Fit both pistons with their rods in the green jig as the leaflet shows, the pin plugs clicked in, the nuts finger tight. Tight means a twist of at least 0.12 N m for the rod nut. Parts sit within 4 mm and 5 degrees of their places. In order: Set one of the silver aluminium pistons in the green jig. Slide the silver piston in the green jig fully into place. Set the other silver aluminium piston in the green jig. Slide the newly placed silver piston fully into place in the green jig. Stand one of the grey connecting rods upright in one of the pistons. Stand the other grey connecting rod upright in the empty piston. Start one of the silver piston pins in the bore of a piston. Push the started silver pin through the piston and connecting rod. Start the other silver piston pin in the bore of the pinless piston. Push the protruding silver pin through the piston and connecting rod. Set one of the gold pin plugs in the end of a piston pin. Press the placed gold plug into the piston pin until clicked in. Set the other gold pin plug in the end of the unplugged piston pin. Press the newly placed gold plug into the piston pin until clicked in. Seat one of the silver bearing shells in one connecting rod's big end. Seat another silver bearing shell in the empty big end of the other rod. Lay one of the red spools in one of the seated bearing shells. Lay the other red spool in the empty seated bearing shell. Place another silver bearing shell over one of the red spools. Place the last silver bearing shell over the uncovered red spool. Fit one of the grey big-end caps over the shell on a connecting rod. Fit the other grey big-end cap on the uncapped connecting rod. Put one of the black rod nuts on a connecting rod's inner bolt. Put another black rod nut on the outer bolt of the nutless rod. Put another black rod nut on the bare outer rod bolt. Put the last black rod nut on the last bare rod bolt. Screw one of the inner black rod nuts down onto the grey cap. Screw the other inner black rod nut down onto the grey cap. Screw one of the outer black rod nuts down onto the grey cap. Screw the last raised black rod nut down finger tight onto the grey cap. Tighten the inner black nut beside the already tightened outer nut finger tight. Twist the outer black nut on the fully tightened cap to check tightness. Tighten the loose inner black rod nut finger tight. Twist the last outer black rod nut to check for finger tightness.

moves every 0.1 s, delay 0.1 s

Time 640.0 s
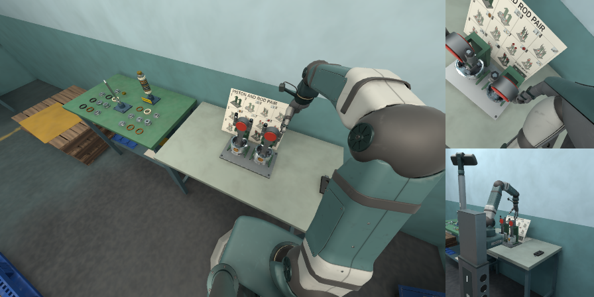C555 R566620363463581455550558564096t515488623i523602625m508606625e560539281 E526555

R491507512497560501500
R493508513497560501500m498511499
R496508514497559501500
R498508515498559501500m498512499
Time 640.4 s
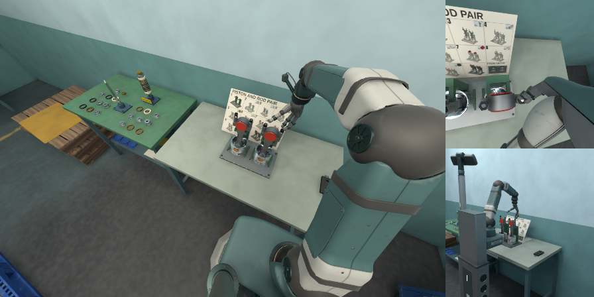C555 R563620371440580497580560507096t515488623i523602625m507606625e559539281 E526555

R502508515498560501500
R504508515498560501500m498512498
R508509514499560500500
R510509513500561500500m499512498
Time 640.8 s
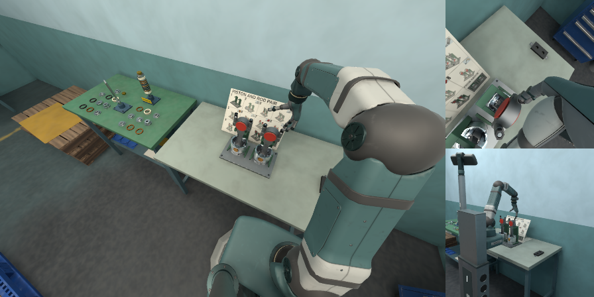C555 R565619378456580540559560446096t515488623i523602625m506607625e558540284 E526555

R513509510500562500500
R513508508501558500500
R509508505501538500500
R503508503501517500500
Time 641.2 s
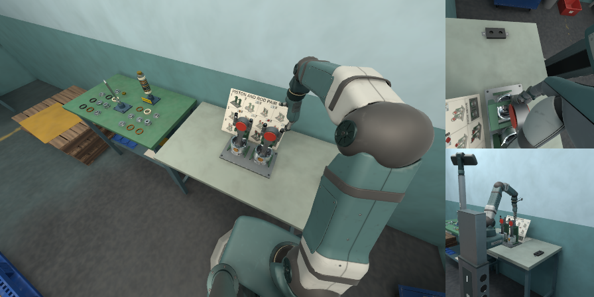C555 R572620381493581559508559420096t515488623i523602625m507606625e558542287 E526555

hold
hold
R499501502
R497496501502497500500m498513498
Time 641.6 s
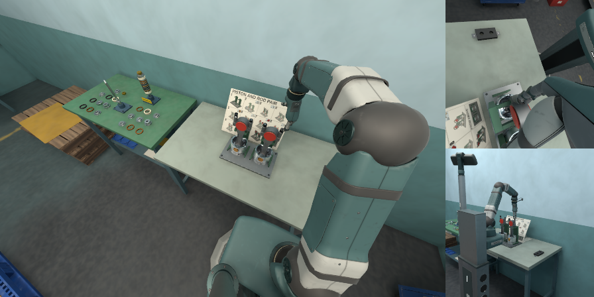C555 R572619381495581558506559419096t515488623i523602625m507607626e558542287 E526555

R492496499502477500500
R487498496502456500500
R486500493502444500500m500502499
R487500491501441500500m501492501
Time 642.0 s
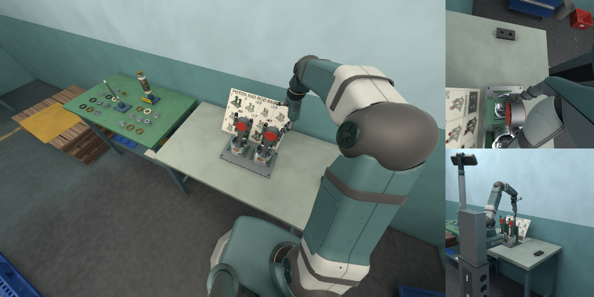C555 R567618379467580550544560433096t515488623i523602625m505618624e558540284 E526555

R489500488500441500500m501489502
R492500486500441500500
R495500485500441500500m501495501
R498500484500441500500
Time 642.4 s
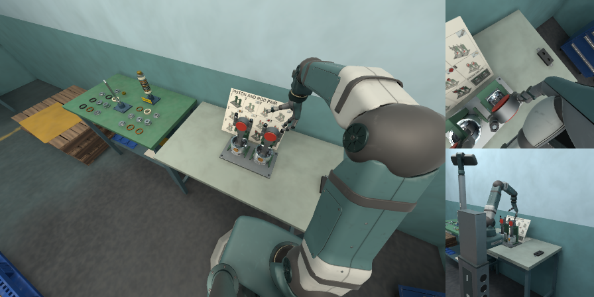C555 R562618372441580509579560488096t515488623i523602625m506607626e558539281 E526555

R502500484500442500500
R505500484500442500500
R508500485500442500500
R510500487500442500500
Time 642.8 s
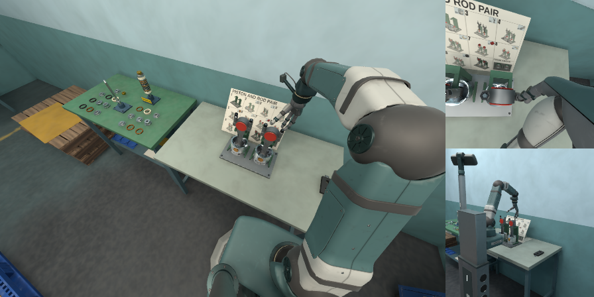C555 R564618364453580463563560549096t515488623i523602625m507606626e559539281 E526555

R513500490500442500500
R514500493500442500500
R516500496500441500500
R516500499500441500500
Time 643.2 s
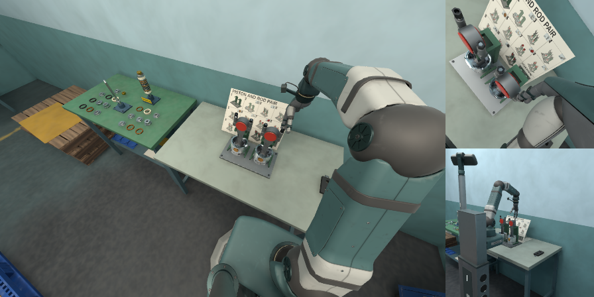C555 R571618360495580440507560580096t515488623i523602625m507606626e560540282 E526555

R516500503500441500500
R515500506500440500500
R514500509500440500500
R512500511500440500500
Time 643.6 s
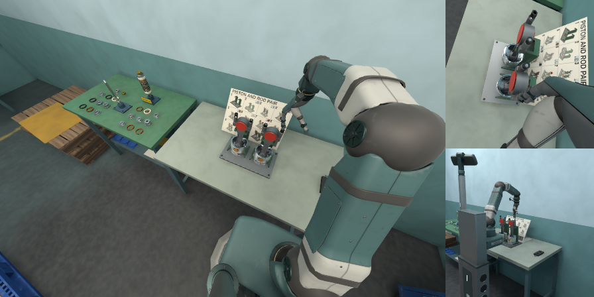C555 R579618363541580457445560558096t515488623i523602625m507606626e561541285 E526555

R509500514500439500500
R506500516500439500500
R502500517500438500500
R499501517500438500500
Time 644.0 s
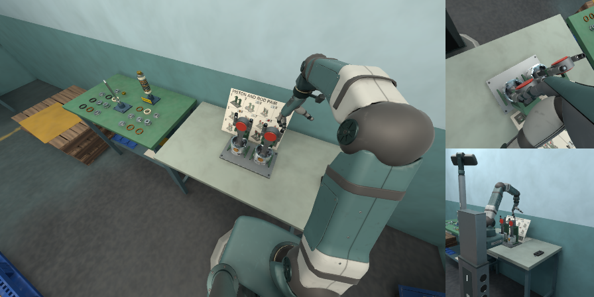C555 R583618371560580503420560496096t515488623i523602625m507606626e560543287 E526555

R495500516500439500500
R492500515500438500500
R489502512500438500500
R488505509500443500500
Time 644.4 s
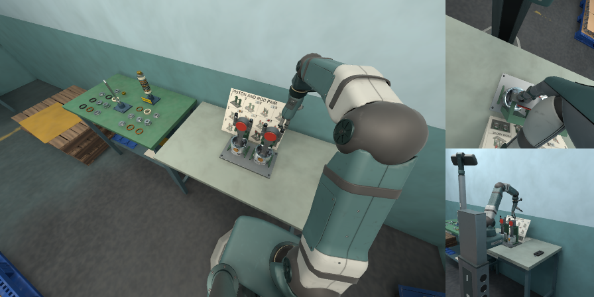C555 R579619379537580548452560437096t515488623i523602625m507606626e559543287 E526555

R491508506500463500500
R497508502500489500500
R505507497500521500500
R511506494500546500500m499504500
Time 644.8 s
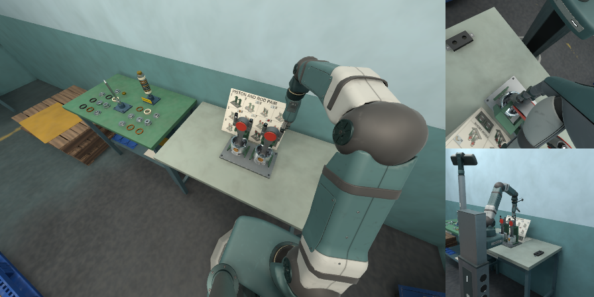C555 R577620380525580554466560427096t515488623i523602626m507601626e559543288 E526555

R513505491501560500500m499507500
R512505488501563500500i501506498m500508499
R510505485501563500500m500509499
R507506484500563500500i501507498m501509499
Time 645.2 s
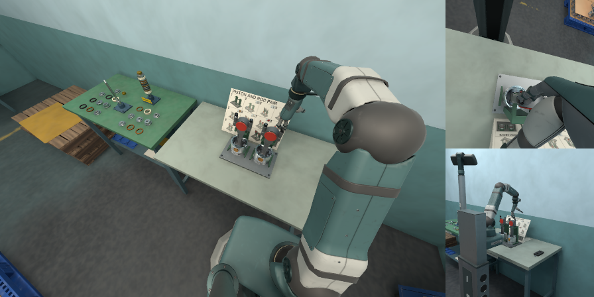C555 R582620373558580518424560477096t515488623i523604625m506603625e560543288 E526555

R502506483500563500500i501506498m501509499
R499506483500563500500
R495507484500562500500m501509499
R492507486499562500500i502505498
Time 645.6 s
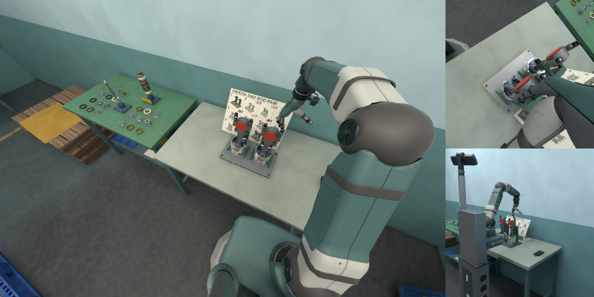C555 R581620365551580469433560544096t515488623i523606624m506605625e561542287 E526555

R488507488499562501500m501509500
R486506491498562501500i500501500
R485506493498561501500i499498501m501510500
R484506496498561501500m502510499
